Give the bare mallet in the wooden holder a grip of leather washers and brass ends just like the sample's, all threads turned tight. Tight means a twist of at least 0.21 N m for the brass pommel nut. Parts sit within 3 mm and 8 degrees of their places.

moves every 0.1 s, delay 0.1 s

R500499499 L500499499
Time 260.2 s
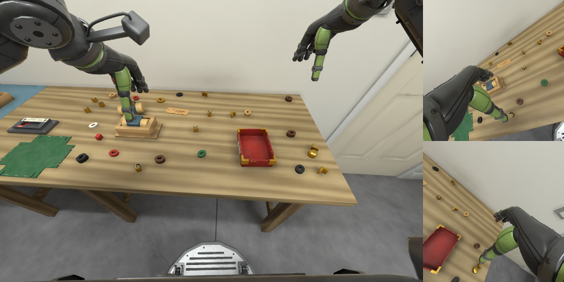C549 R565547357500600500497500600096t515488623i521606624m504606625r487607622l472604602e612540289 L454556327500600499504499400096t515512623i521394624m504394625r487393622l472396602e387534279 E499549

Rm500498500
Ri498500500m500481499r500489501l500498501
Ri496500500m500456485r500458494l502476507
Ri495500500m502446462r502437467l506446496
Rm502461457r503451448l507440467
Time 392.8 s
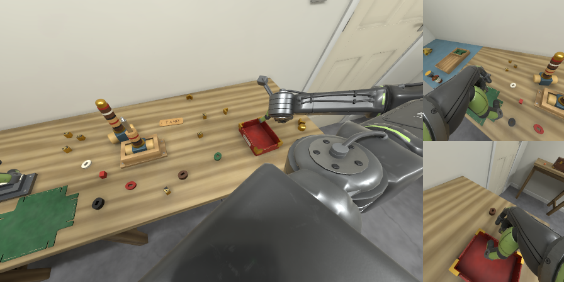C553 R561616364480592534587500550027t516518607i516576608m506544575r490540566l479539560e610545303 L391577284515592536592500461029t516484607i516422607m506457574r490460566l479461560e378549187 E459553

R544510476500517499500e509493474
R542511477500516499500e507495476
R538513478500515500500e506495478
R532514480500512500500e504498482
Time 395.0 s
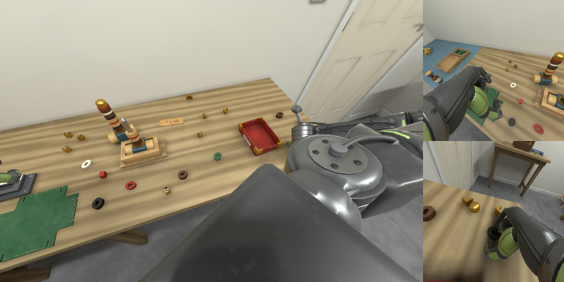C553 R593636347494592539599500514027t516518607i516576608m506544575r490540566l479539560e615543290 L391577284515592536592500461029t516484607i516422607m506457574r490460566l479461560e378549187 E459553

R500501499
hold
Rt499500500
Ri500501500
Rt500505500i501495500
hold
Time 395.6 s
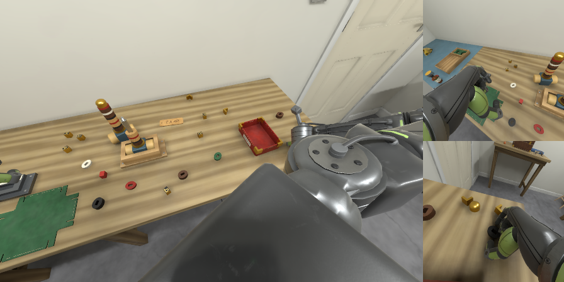C553 R593637347494592539599500514027t517518607i516575607m506544575r490540566l479539560e615544291 L391577284515592536592500461029t516484607i516422607m506457574r490460566l479461560e378549188 E459553

hold
Ri500495500
hold
Rt499502500i500495500
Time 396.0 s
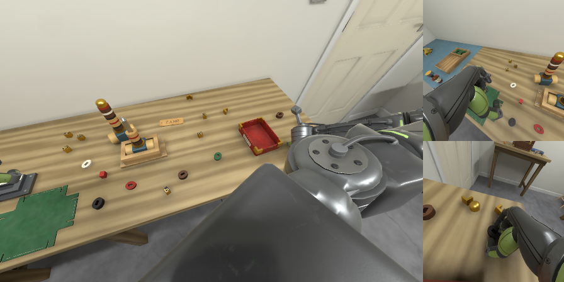C553 R593637347494592539599500514019t518522606i517569607m506544575r490540566l479539560e615544291 L391577284515592536592500461029t516484607i516422607m506457574r490460566l479461560e379549188 E459553

Rt500504500i501495500
Rt500504500i501495500
Rt499500500i500499500
Rt499503499i500498498m500500499r500500499l500500499
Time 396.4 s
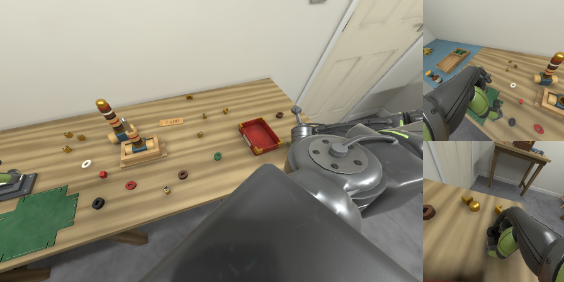C553 R593637347494592539599500514015t518524607i518564608m506544575r490540566l479539560e615544291 L391577284515592536592500461029t516484607i516422607m506457574r490460566l479461560e379549188 E459553

Rt500506498i501495497m500500497r500500497l500500497
Rt500507498i501493497
Rm500500497r500500497l501500497
Rt500507498i502491497m500500497r500500497
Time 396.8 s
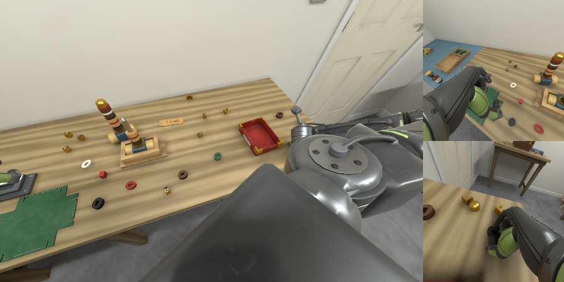C553 R593637347494592539599500514013t518526606i518565607m506544572r490540564l479539557e615544291 L391577284515592536592500461029t516484607i516422607m506457574r490460566l479461560e378549188 E459553

R500499500i502491497m500500497r500500497l501500498
R498494501500499500500m500500497r500500497l500500498
R495488503500497500500t500505498i501492497m500500497r500500497l500500498
R488480507500494500500t500502498i500494497m500500497l500500498
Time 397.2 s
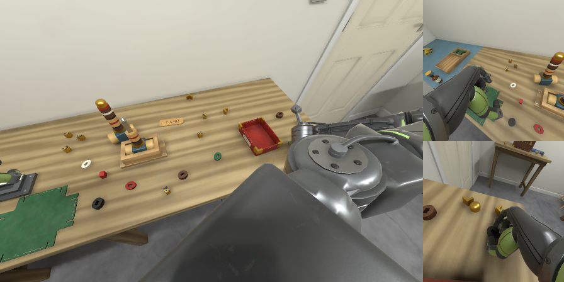C553 R592635347494592538599500515013t518526607i518565608m506544568r490540560l479539554e615543291 L391577284515592536592500461029t516484607i516422607m506457574r490460566l479461560e378549187 E459553

R480473512500491500500t500501499i500495498m500500497r500501498l500501498
R472471517500488500500m500501498l500501499
R466472521500485500500r499502499l500501500
R462475523501482500500l500501500
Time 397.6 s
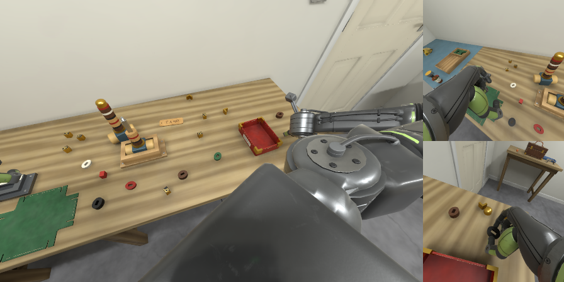C553 R582624354488592537595500530013t518526607i518565608m506544564r491541558l479540552e615541289 L391577284515592536592500461029t516484607i516422607m506457574r490460566l479461560e378549188 E459553

R460478523501481500500
R458480522500482500500
R457480522500482500500e495507519
R456480521500482501500t499503498i501494497e493509520
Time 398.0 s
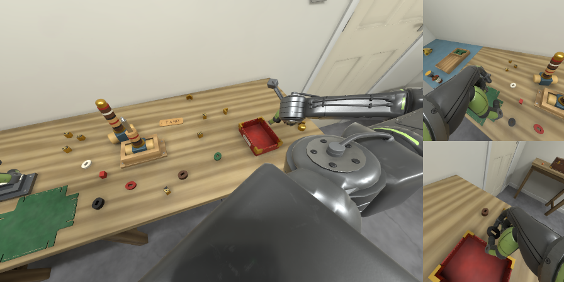C553 R564615363479592532583500555014t518526607i518565608m506545564r490542558l478541552e613542296 L391577284515592536592500461029t516484607i516422607m506457574r490460566l479461560e378549187 E459553

R455481519501482501500t499502499i501495498e491508522
R454482516501482500500e491507523
R454482514500482500500
R454482512500482500500
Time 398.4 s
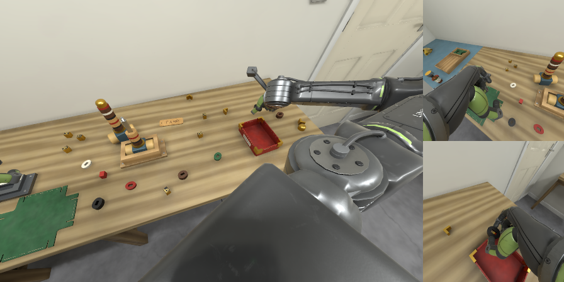C553 R544607371471592525565500576014t517526607i518565608m506545564r490542558l478541552e609545305 L391577284515592536592500461029t516484607i516422607m506457574r490460566l479461560e378549187 E459553

R453483509500481501500m500500501
R452483506500481501500
R451483503501482500500
R451483499501482500500
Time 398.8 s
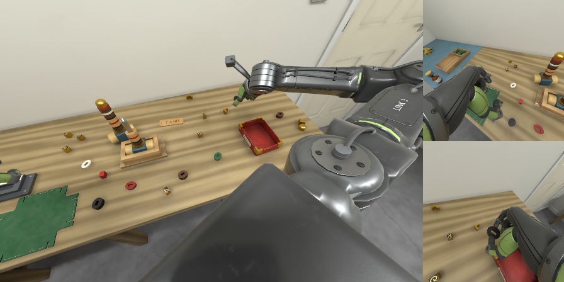C553 R523600374465592516541500591014t517526607i518565608m506545565r490542558l478541552e602548316 L391577284515592536592500461029t516484607i516422607m506457574r490460566l479461560e379549187 E459553

R452484496500482501500
R452484492500482501500
R452484489500482500500
R453485485500482500500
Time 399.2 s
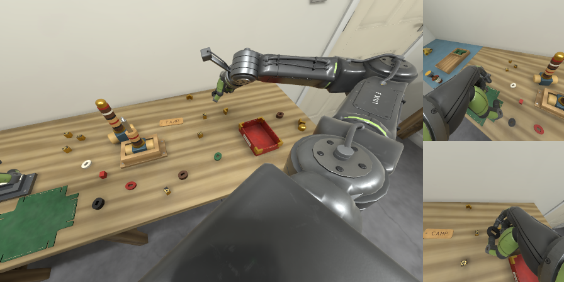C553 R501593371462592506515500599014t517526607i518565608m506545565r490542558l478541552e593550327 L391577284515592536592500461029t516484607i516422607m506457574r490460566l479461560e379549187 E459553

R454486482500482501500
R455487480501482501500e474499519
R456487478501482500500e472496519
R457488475500482500500
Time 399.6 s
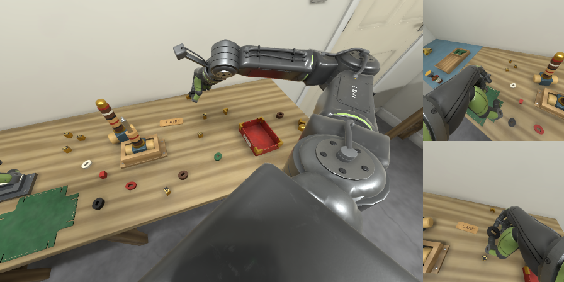C553 R481588363462592495487500599014t517526607i518565608m506545565r490542558l478541552e581551336 L391577284515592536592500461029t516484607i516422607m506457574r490460566l479461560e379549187 E459553

R457490473500482501500
R457491472500482501500
R458491472500482500500
R460493473500483500500
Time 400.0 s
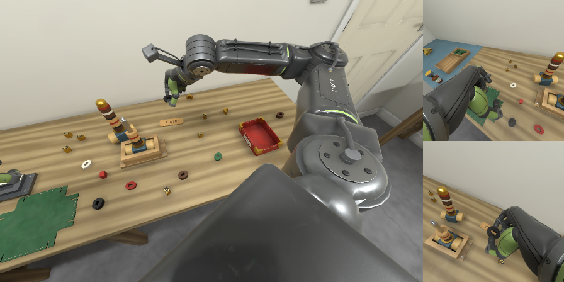C553 R462584351465592485461500592014t517526607i518565608m506545565r490542558l478541552e567550343 L391577284515592536592500461029t516484607i516422607m506457574r490460566l479461560e379549187 E459553

R462495475500484501500e466497510
R466497479500487501500
R471498484500491501500
R478500489500494500500t500502498
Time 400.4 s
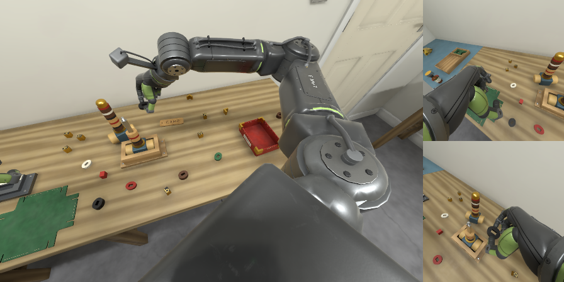C553 R446582341469592477441500581014t517526607i518565608m506545565r490542558l478541552e552550347 L391577284515592536592500461029t516484607i516422607m506457574r490460566l479461560e379549187 E459553

R484501493500497500500
R490501495
R495500497500499501500
R498499499
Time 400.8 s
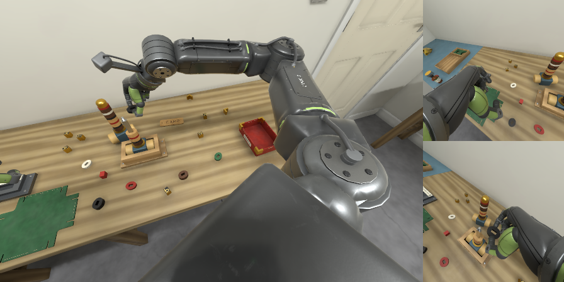C553 R440583338470592476438500578014t517526607i518565608m506545565r490542558l478541552e544550348 L392577284515592536592500461029t516484607i516422607m506457574r490460566l479461560e379549187 E459553

hold
hold
hold
R496499495500503500500
R491499491500505500500
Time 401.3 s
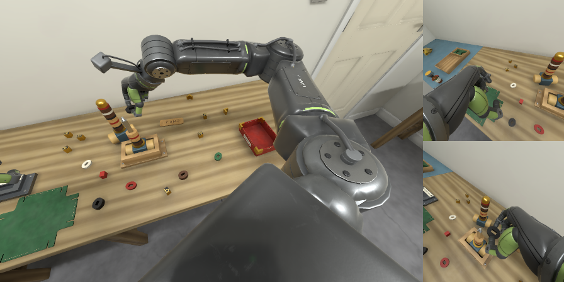C553 R439583338469592476437500578014t517526607i518565608m506545565r490542558l478541552e544550348 L391577284515592536592500461029t516484607i516422607m506457574r490460566l479461560e379549187 E459553

R487499488500505500500
R486499488500506500500
R489501491500505500500
R494503495500503500500
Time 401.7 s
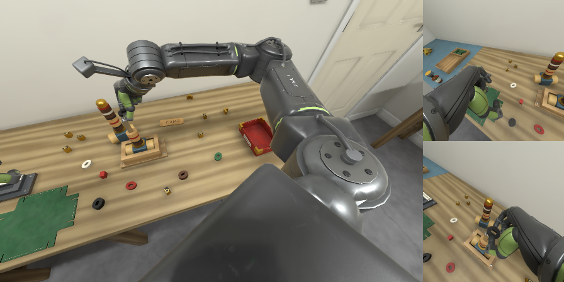C553 R434583333468592478444500583014t517526607i518565608m506545565r490542558l478541552e536550348 L391577284515592536592500461029t516484607i516422607m506457574r490460566l479461560e379549187 E459553

R499505498
R501508498e499500500
R501510499
R501512500
